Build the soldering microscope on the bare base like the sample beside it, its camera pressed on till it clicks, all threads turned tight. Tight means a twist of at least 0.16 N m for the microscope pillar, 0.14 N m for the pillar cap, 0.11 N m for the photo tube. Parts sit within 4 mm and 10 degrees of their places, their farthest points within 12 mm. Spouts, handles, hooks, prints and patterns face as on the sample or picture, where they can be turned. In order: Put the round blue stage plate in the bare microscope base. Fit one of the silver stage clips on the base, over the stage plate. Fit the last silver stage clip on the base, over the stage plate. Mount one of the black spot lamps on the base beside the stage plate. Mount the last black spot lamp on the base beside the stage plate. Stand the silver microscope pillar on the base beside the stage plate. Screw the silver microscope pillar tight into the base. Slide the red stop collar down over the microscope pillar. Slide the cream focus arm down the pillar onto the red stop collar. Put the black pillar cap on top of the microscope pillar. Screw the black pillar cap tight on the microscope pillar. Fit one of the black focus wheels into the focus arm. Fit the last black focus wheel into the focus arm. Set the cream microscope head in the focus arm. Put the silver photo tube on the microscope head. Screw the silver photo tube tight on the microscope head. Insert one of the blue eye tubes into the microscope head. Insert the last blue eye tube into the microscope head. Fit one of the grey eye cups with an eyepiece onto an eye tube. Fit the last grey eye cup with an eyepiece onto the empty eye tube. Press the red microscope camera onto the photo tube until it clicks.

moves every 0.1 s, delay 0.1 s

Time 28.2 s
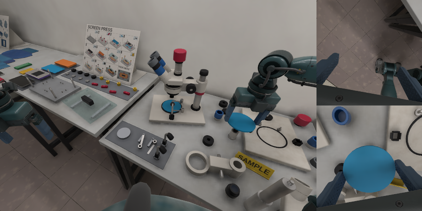C541 R578593333499600500599501484093e625528276 L400589314500600501599500510110e367538247

R554517497500502499500
R554519497500503499500
R552521498
R548522498500502500500
R536520498
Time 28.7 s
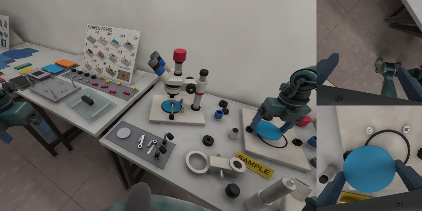C541 R606603332500600500598500480093e631537262 L400589314500600501599500510110e367538247

R522516499501502499500
R509509500501501499500
R503504500
hold
hold
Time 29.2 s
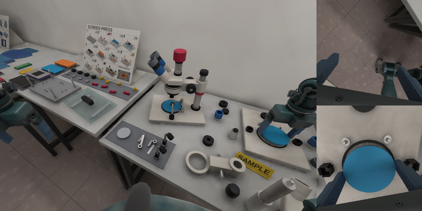C541 R615609332500600501598500479093e632540259 L400589314500600501599500510110e367538247

R499503502
R498507503
R499508502
R500506500
R500504500
